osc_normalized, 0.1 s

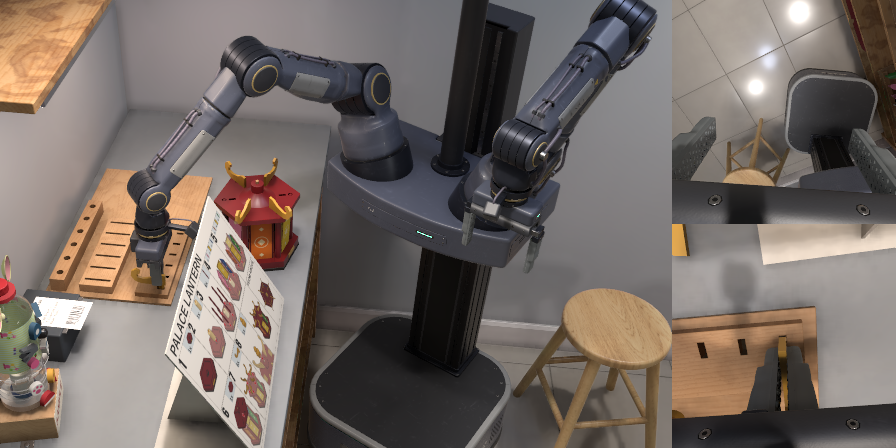R 565 -351 49, 0 0 -100, 86 51 0, 5. L 344 284 310, 0 0 -100, 0 -100 0, 110. Base. Camera 1508 696 1292, -66 -43 -62, -58 82 5

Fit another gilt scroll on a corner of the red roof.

[-0.011, 0.003, 0.110, 0.009, -0.004, -0.022, 1.00, 0.000, 0.000, 0.000, 0.000, 0.000, 0.000, -1.00, 0.000, 0.000, 0.000]
